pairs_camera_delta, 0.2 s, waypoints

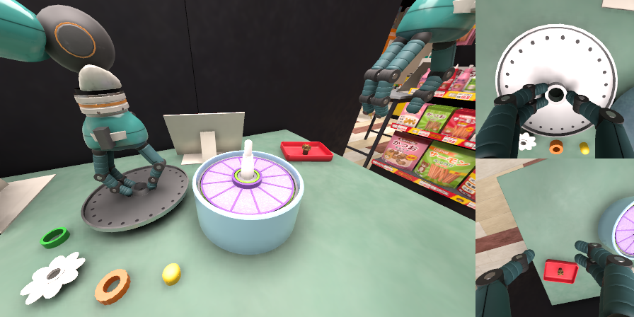R 268 -90 267, 0 86 50, -98 9 -16, 62, tips 0 -40 146, 12 39 147, -12 39 147. L -203 54 324, 0 86 51, 98 -10 16, 25, tips 0 25 145, 12 -18 146, -12 -16 146. Base. Head -11 30. Camera 251, 0 -87 -50

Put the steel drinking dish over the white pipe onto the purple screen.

R: position x=+0 y=+0 z=+0 grip=+1 thumb thumb_x=+0 thumb_y=+0 thumb_z=+0 index index_x=+0 index_y=+0 index_z=+0 middle middle_x=+0 middle_y=+1 middle_z=+0 | L: position x=+5 y=-35 z=-20 grip=-15 thumb thumb_x=+0 thumb_y=-16 thumb_z=-6 index index_x=+0 index_y=+13 index_z=-5 middle middle_x=+0 middle_y=+10 middle_z=-3 | base forward=+0 left=+0 turn_left=+0.0 | head pan=+0.1 tilt=-0.1
